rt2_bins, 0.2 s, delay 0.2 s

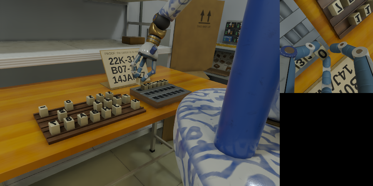R 494 274 93, -23 34 -91, 45 87 21, 25, tips 0 -23 146, 14 8 143, -19 12 146. Base. Camera -266 293 315, 93 -3 -37, -2 -100 5

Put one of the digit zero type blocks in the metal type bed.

0 128 128 127 128 128 128 237 128 128 128 128 128 128 128 128 128 128 128 128
